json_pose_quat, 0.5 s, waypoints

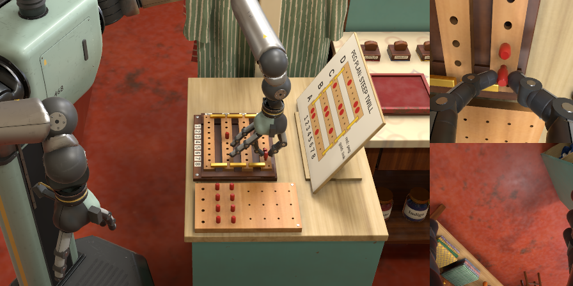R 421 -382 282, 0 0 -100, 0 100 0, 126, tips 0 -75 145, 23 74 147, 0 74 147, -23 74 147. L 557 279 45, -5 -3 -100, 89 46 -5, 8, tips 0 15 145, 23 -93 136, 0 -11 147, -23 -97 134. Base. Camera 1007 -999 1300, -32 67 -67, 90 44 1
{"right": {"position": [0.421, -0.382, 0.282], "rotation": [0.002, 0.000, -1.000, -0.001], "gripper": 0.126, "thumb": [0.000, -0.075, 0.145], "index": [0.023, 0.074, 0.147], "middle": [0.000, 0.074, 0.147], "ring": [-0.023, 0.074, 0.147]}, "left": {"position": [0.557, 0.279, 0.045], "rotation": [0.012, -0.519, -0.854, 0.024], "gripper": 0.008, "thumb": [0.000, 0.015, 0.145], "index": [0.023, -0.093, 0.136], "middle": [0.000, -0.011, 0.147], "ring": [-0.023, -0.097, 0.134]}, "base": [0.000, 0.000, 0.000]}

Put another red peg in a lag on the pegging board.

{"left": {"position": [0.557, 0.279, 0.039], "gripper": 0.000, "thumb": [0.000, 0.012, 0.144], "index": [0.023, -0.092, 0.136], "middle": [0.000, -0.007, 0.146]}}
